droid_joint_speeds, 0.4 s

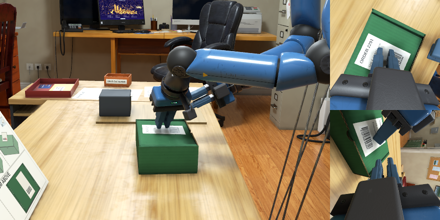R joints -47 -25 108 -60 -47 -16, 408 -70 134, 89 3 -45, 45 1 89, 13. L joints -18 4 89 29 -74 -59, 482 -24 93, 17 -55 -82, -96 -29 0, 13. Torso joints 791. Base. Camera 542 1072 421, -6 -96 -26, -100 5 2

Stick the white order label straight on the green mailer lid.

[0.55, -0.12, 0.24, 0.39, 0.38, -0.61, 0.86, -0.01, -0.04, 0.06, -0.01, -0.01, 0.02, 0.86, 0.000, 0.000, 0.000, 0.000]
